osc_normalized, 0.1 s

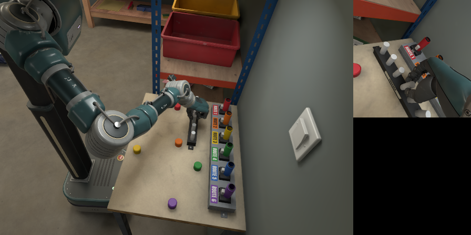R 558 -41 75, 0 0 -100, 91 41 0, 13, tips 14 29 125, 24 55 126, 7 58 125, -10 40 66, -21 39 60. Base. Camera 442 -678 786, 4 66 -75, 100 2 7

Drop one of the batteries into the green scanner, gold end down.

[0.021, -0.026, 0.108, 0.001, 0.001, -0.021, 1.00, 0.002, 0.019, -0.006, -0.003, -0.006, -0.002, -0.003, -0.007, -0.004, 0.000, 0.000, -0.010, -0.001, -0.001, -0.014, 0.000, 0.000, 0.000]
